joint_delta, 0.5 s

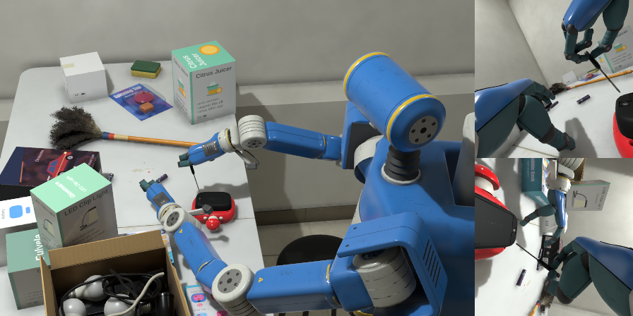R joints 2 48 3 124 28 -58 -27, 568 -381 122, 55 -50 -67, 75 65 13, 0, tips 18 36 106, 19 54 107, 7 45 66. L joints 63 3 -68 55 9 -9 71, 635 -290 50, 21 -62 -76, -65 49 -58, 85, tips 15 3 124, 21 -97 125, 4 -97 125. Torso joints 503. Base. Camera 262 1216 1363, 8 -79 -60, -99 -11 0

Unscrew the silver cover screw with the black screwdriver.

R439469447598296584455501t500503499i500498499m500500500 L500500500499500500500501t500500500i500500500m500500500 B500500500
